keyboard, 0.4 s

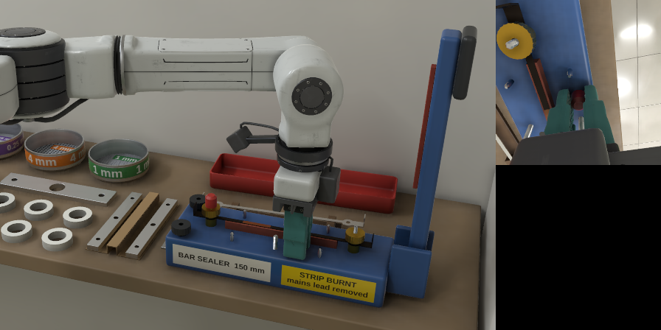R 78 551 805, 0 100 0, -28 0 -96, 15. Camera 618, 1 48 88, 100 -3 0

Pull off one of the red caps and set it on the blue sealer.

> z15
